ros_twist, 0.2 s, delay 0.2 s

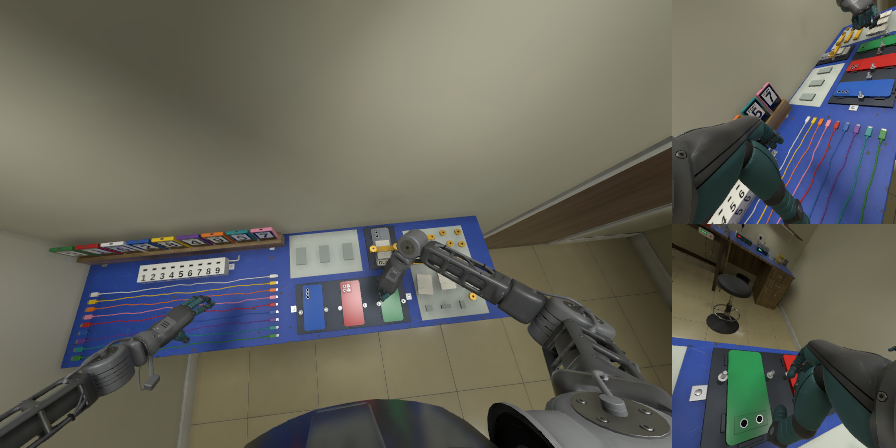R 274 -200 84, 0 1 -100, -77 64 1, 27, tips 16 17 107, 16 76 108, 6 44 75, -10 40 66. L 251 414 155, 0 0 -100, -82 57 0, 96, tips 15 12 123, 21 -106 124, 4 -106 125, -13 -107 122. Base. Head -9 69. Camera 215 -8 908, 36 -5 -93, -15 -99 0

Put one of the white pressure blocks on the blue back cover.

right_twist: {linear: {x: -0.015, y: -0.213, z: -0.002}, angular: {x: -0.01, y: 0.00, z: 0.69}}
right_gripper: {position: 0.028}
right_thumb: {thumb_x: 0.000, thumb_y: 0.000, thumb_z: 0.000}
right_index: {index_x: 0.000, index_y: 0.000, index_z: 0.000}
right_middle: {middle_x: 0.000, middle_y: 0.000, middle_z: 0.000}
right_ring: {ring_x: 0.000, ring_y: 0.000, ring_z: 0.000}
left_twist: {linear: {x: 0.000, y: 0.000, z: 0.000}, angular: {x: 0.00, y: 0.00, z: 0.00}}
left_gripper: {position: 0.096}
left_thumb: {thumb_x: 0.000, thumb_y: 0.000, thumb_z: 0.000}
left_index: {index_x: 0.000, index_y: 0.000, index_z: 0.000}
left_middle: {middle_x: 0.000, middle_y: 0.000, middle_z: 0.000}
left_ring: {ring_x: 0.000, ring_y: 0.000, ring_z: 0.000}
cmd_vel: {linear: {x: 0.000, y: 0.000}, angular: {z: 0.00}}
head: {pan: 0.00, tilt: 0.00}
